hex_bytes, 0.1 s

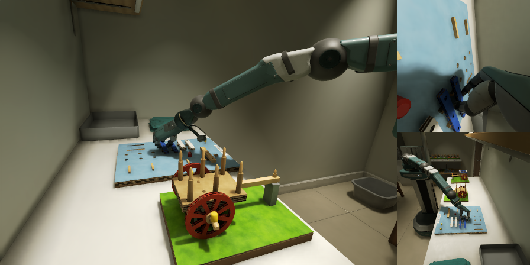R -123 290 724, -17 77 62, -95 5 -32, 5, tips 15 32 124, 16 61 126, 7 44 74. Base. Camera 326, 1 30 95, 100 -5 0

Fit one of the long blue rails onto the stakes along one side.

800800800800800800FFF7FF8377E98097CA7E98008007E7800800800
